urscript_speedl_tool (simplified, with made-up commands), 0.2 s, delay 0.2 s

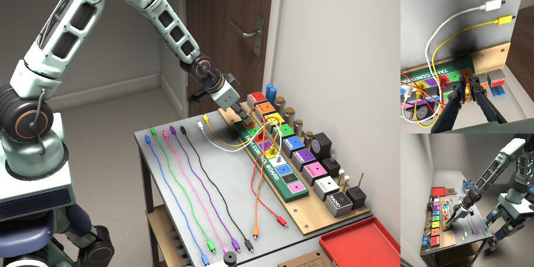R 135 938 1115, 52 82 23, -39 -1 92, 11. Base. Camera 1009, 0 67 74, 100 0 0

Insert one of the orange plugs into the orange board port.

speedl(in_tool([0.020, -0.003, 0.025, 0.02, 0.05, -0.02]), a=5)
rq_move(255)
set_base([0.000, 0.000, 0.00])
